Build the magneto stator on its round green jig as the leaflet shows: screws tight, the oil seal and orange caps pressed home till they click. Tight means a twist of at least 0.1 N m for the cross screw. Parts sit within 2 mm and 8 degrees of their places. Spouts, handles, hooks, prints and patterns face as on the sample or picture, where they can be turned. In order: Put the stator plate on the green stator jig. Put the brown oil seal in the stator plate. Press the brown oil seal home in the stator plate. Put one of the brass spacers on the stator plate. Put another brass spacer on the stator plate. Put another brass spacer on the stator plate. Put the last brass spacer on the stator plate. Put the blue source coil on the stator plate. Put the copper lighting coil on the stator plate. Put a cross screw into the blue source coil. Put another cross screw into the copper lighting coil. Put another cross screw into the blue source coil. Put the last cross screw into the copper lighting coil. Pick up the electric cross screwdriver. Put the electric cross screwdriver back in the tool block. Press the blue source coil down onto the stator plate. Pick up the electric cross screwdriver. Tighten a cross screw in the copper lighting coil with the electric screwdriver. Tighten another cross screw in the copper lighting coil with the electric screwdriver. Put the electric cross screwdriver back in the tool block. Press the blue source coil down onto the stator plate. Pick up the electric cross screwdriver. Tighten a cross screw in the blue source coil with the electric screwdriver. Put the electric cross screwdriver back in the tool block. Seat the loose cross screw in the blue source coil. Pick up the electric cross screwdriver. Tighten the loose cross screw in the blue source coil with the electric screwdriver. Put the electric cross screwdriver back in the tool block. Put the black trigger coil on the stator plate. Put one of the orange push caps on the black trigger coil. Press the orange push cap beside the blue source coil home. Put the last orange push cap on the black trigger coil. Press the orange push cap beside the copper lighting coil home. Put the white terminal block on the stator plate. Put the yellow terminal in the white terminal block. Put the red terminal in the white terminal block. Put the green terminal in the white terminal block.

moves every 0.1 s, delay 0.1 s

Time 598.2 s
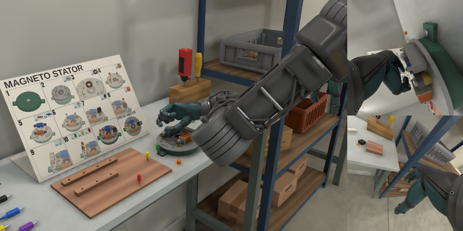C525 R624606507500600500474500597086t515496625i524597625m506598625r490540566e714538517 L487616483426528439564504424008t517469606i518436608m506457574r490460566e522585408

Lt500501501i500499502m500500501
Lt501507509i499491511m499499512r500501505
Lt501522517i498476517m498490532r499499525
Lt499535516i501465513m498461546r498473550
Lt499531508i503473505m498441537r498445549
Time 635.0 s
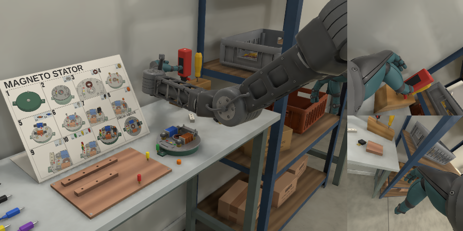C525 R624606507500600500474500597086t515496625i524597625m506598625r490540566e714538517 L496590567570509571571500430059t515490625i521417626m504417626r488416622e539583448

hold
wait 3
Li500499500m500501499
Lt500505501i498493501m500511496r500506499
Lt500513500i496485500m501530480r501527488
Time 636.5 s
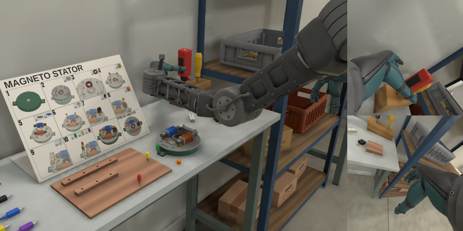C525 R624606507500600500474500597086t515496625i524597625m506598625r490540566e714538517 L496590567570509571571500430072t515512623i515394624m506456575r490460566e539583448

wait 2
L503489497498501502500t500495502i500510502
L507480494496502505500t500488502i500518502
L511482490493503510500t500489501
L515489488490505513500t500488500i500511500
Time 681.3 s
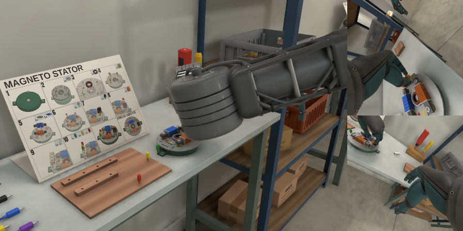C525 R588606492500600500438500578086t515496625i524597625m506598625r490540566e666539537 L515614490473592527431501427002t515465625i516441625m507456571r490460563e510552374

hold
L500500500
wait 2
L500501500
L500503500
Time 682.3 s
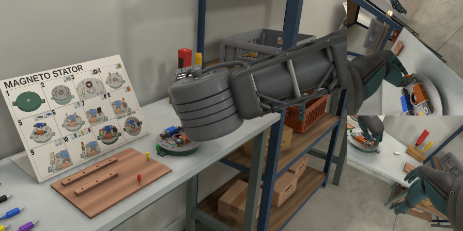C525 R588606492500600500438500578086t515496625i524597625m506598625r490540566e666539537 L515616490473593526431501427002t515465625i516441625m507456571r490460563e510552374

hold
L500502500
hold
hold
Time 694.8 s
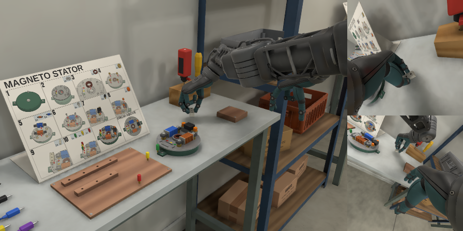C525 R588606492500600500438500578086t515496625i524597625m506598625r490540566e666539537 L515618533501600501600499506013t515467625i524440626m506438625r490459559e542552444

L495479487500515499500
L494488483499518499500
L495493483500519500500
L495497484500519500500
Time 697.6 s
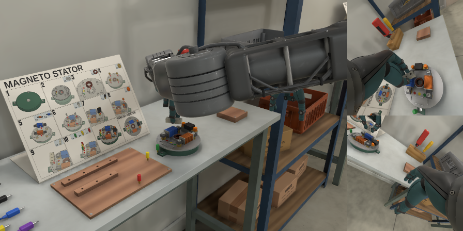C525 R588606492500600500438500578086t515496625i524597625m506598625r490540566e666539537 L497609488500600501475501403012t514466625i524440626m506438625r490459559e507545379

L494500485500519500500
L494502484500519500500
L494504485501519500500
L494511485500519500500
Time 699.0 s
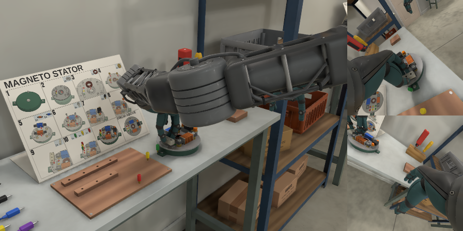C525 R588606492500600500438500578086t515496625i524597625m506598625r490540566e666539537 L492619476500600501432501427012t514466625i524440626m506438625r490459559e509550382

hold
hold
L500501501501496500500
L500503501501493501500
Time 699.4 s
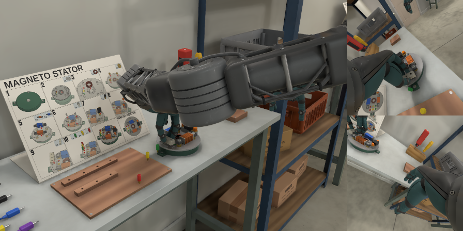C525 R588606492500600500438500578086t515496625i524597625m506598625r490540566e666539537 L492619476500600502433502426012t515467624i524440626m507439625r490459559e509550382

L500504500
L500503500500498500500
L500503500
hold
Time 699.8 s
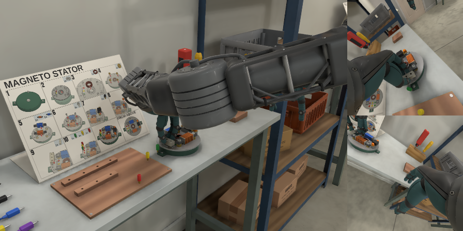C525 R588606492500600500438500578086t515496625i524597625m506598625r490540566e666539537 L492620476500600502437501423012t515467624i524440626m507439625r490459559e509550380

L501502500
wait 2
L500500500
Lt501495499i499503499
Lt500498500i500501500m500501500
Lt500501500i500499500m500499500
Lt500503500i500497500m500497500
L500499500t500504500i500495500m500495500
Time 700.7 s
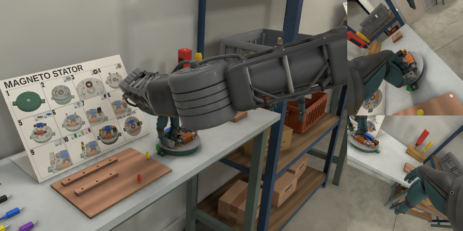C525 R588606492500600500438500578086t515496625i524597625m506598625r490540566e666539537 L492621476500600502437501423015t515468625i524439626m507438625r490459559e509550381

L500492500i500496500
L499485499i500497500m500499500r500501503
L494488494t500501500r500501504
L489495488r500501505
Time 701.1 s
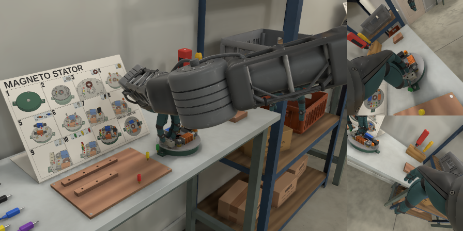C525 R588606492500600500438500578086t515496625i524597625m506598625r490540566e666539537 L492617476500600502437501423022t515471625i524434626m507434625r490459561e508549379

L492501490499500499500
L497503496m500499500r500500502
L500504501r500500501
L500504501r500500501
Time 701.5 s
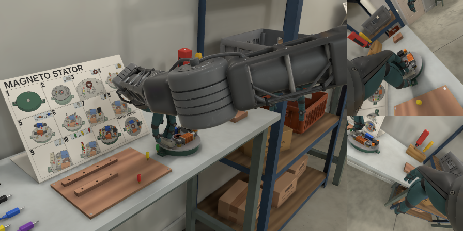C525 R588606492500600500438500578086t515496625i524597625m506598625r490540566e666539537 L489617473500600501437501423022t515472625i524434626m507434625r490460565e508549378

L500506500
L500508499
L500509499
L500511499
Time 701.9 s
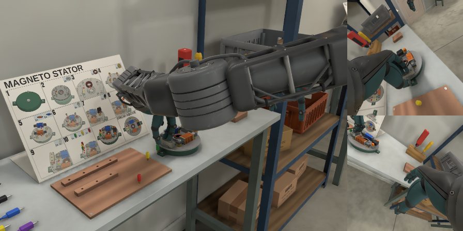C525 R588606492500600500438500578086t515496625i524597625m506598625r490540566e666539537 L489619473501600502437502423022t515472625i524435625m507434625r490460566e509550379

L500512499i499499500
L500513498
L500513497i499497501m499499501
Li500496502
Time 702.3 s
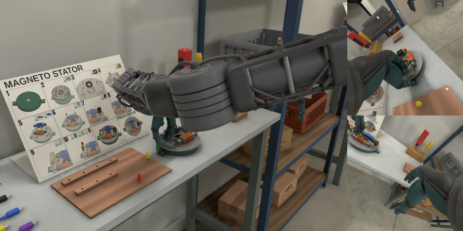C525 R587606492500600500438500578086t515496625i524597625m506598625r490540566e666539537 L489619474502600503436503423020t515472625i523437624m507435624r490460566e509550379

L500513496i500495502m499498502
Li500494503
Li500493503
L500512496m500497503
L500507496i500492502
L501500497i501492502
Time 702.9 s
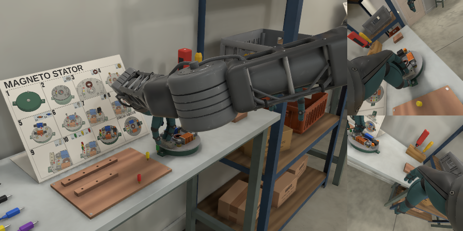C525 R587606492500600500438500578086t515496625i524597625m506598625r490540566e666539537 L489619474502600503436503423021t515472625i523437625m506435625r490460566e509550379

L501494498i501492502
L501489499i501497501
L499490500i500503499m501500499
Li500505498m500501498
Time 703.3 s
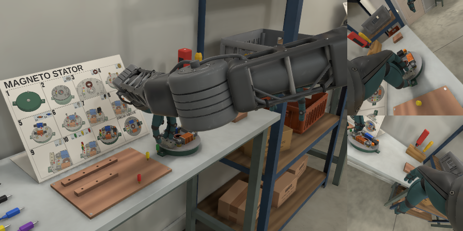C525 R588606492500600500438500578086t515496625i524597625m506598625r490540566e666539537 L489616473500600501437501423026t515472625i524429627m506433627r490460566e508549378

Li500505499
hold
Li500501500
Lt500505501i499494501m500504498
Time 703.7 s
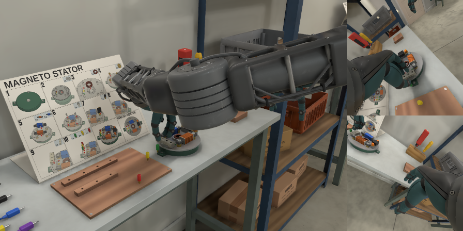C525 R588606492500600500438500578086t515496625i524597625m506598625r490540566e666539537 L489615473500600501437501423023t515472625i524434626m506434625r490460566e508549378

Lt500516502i497481502m499516486
Lt500530501i494469500m499521469
Lt500533498i495468497m500518460
Lt500525496i494479496m501506467
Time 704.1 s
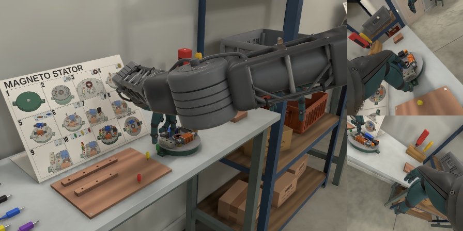C525 R588606492500600500438500578086t515496625i524597625m506598625r490540566e666539537 L489615473500600501437501423055t515500626i519404627m505456594r490460566e508549378

Lm501501481
hold
Lm500500497
Lt500495501i499505501
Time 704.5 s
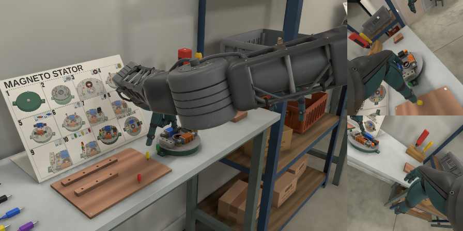C525 R588606492500600500438500578086t515496625i524597625m506598625r490540566e666539537 L489615473500600501437501423071t515512623i515395624m506457575r490460566e508549378

L499499498t501488501i500512501e499496499
L498498497t500485501i500512501
L496498497500501500500t500487500i500509499
L497499497t500488500i500509499
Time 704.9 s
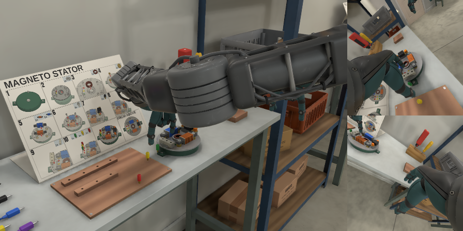C525 R588606492500600500438500578086t515496625i524597625m506598625r490540566e666539537 L488615472500600501436501423049t515497624i515409626m506457574r490460566e508548378

L497498496t500487500i500511500
L497498496500501500500t500487500i500513500
L496499496t500489500i500512500
L496499497t500491500i500512500
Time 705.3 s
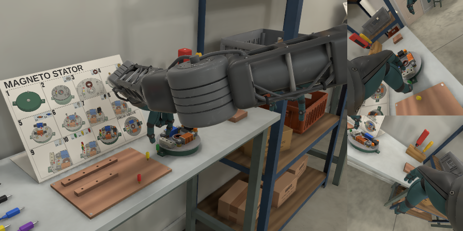C525 R588606492500600500438500578086t515496625i524597625m506598625r490540566e666539537 L487614470500600501435501424027t515482624i515424625m506457574r490460566e508547377

L497498496t500492500i500511500
L497498496500501500500t500492500i500505500
L496499495t500497500i500505500
L494500495500502500500t500496500
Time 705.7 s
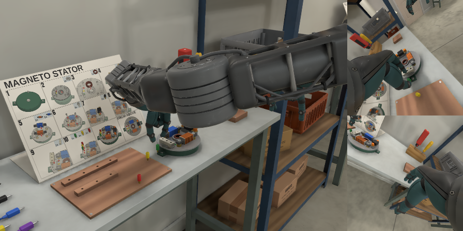C525 R588606492500600500438500578086t515496625i524597625m506598625r490540566e666539537 L485614469500600501434501425014t515474624i515433625m506457574r490460566e508547376

L494501493t500496499i500506499
L494501493500501500500t501486496i502515496m500500497r500500498
L494501493500501500500t500499500i500499500m500499500r500500501
L494501493500502500500i499495501m500500501r500500501
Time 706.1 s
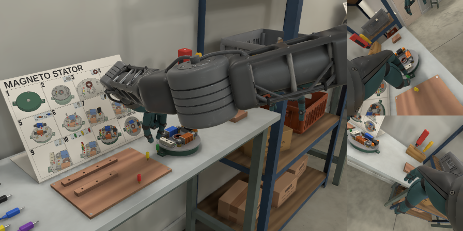C525 R588606492500600500438500578086t515496625i524597625m506598625r490540566e666539537 L483614466501600501433501426000t516465622i516443623m506457573r490460565e508547376

L494501493
L494501493500501500500t500503501
L494500493500502500500
L494500493
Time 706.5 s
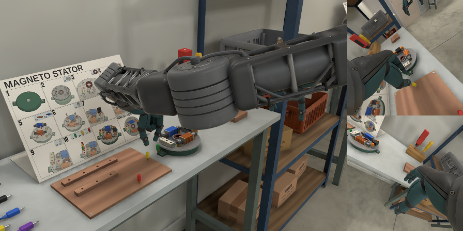C525 R588606492500600500438500578086t515496625i524597625m506598625r490540566e666539537 L480614463500600501431501428010t515471625i515436625m506457575r490460566e508547375

L496502496
L498504498
L499504499
L499504499500501500500
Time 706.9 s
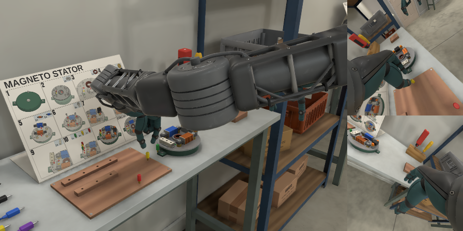C525 R588606492500600500438500578086t515496625i524597625m506598625r490540566e666539537 L479615461500600501431501428010t515471625i515436625m506457575r490460566e508548375

L499504499
L499504499
L499504499
L499504498
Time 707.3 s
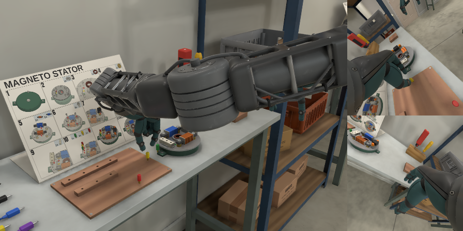C525 R588606492500600500438500578086t515496625i524597625m506598625r490540566e666539537 L478617461500600502430501429010t515471625i515436625m506457575r490460566e509548376

L499504498
L499504499
hold
L500501500
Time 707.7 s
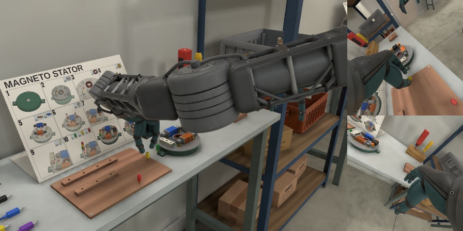C525 R588606492500600500438500578086t515496625i524597625m506598625r490540566e666539537 L478619460500600502430501428010t515471625i515436625m506457575r490460566e509549376

hold
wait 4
L500505500
L500510500
L501512500
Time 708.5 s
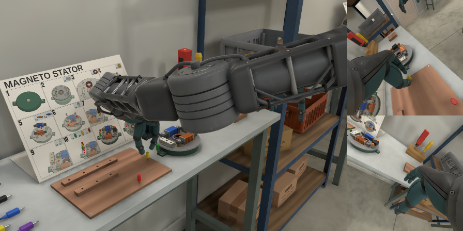C525 R588606492500600500438500578086t515496625i524597625m506598625r490540566e666539537 L478621460500600501430501429010t515471625i515436625m506457575r490460566e509550377

L500510500
L500506500
hold
hold
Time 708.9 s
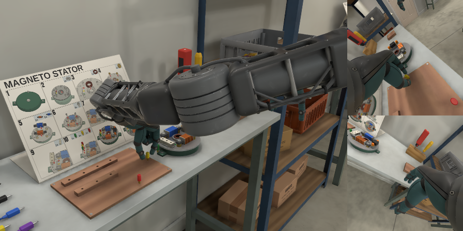C525 R588606492500600500438500578086t515496625i524597625m506598625r490540566e666539537 L478624460500600502430501428010t515471625i515436625m506457575r490460566e509551377

hold
Lt500494500i500504500
hold
Lt500494500i500505500
Lt500495500i501505500
Lt500495500i501505500
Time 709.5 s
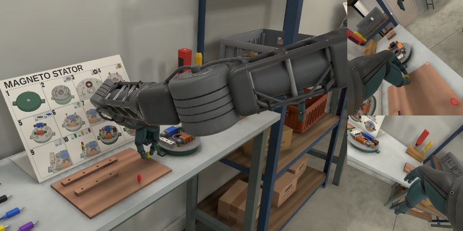C525 R588606492500600500438500578086t515496625i524597625m506598625r490540566e666539537 L478624460500600501430501428002t515465625i516440625m506457574r490460566e509551377

hold
Lt500497499i500503499m500500499r500500499
Lm500500497r500500498
Lr500500497
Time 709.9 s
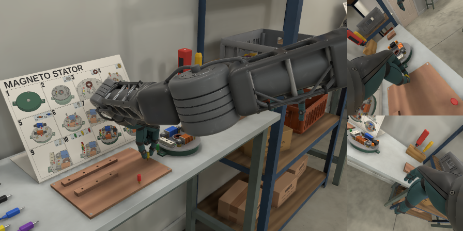C525 R588606492500600500438500578086t515496625i524597625m506598625r490540566e666539537 L478624460500600502430501428000t515464625i516442626m506457574r490460566e509551377

Lm500500497
hold
hold
L500488501e497492498
L502476504
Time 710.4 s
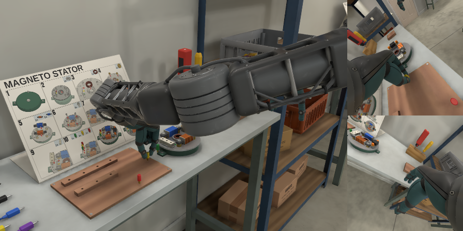C525 R588606492500600500438500578086t515496625i524597625m506598625r490540566e666539537 L478623460501600501430501428000t515464625i516442626m506456571r490460563e509550377

L508470511
L517474520500499500500
L526484530500498500500
L530494534
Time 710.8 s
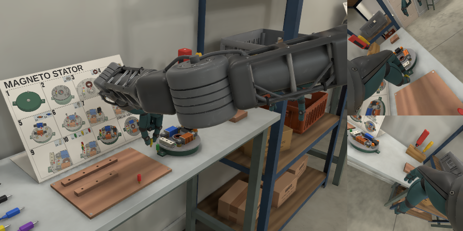C525 R588606492500600500438500578086t515496625i524597625m506598625r490540566e666539537 L483612466500600502431501428000t515464625i516442626m506456571r490460563e508547377

L524505526500499500500
L513511515
L505509506e501502505
Le500498502
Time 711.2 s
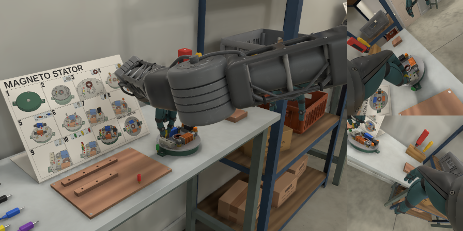C525 R588606492500600500438500578086t515496625i524597625m506598625r490540566e666539537 L492614476500600501432501427000t515464625i516442626m506456571r490460563e508549381

hold
hold
hold
hold
L500500500
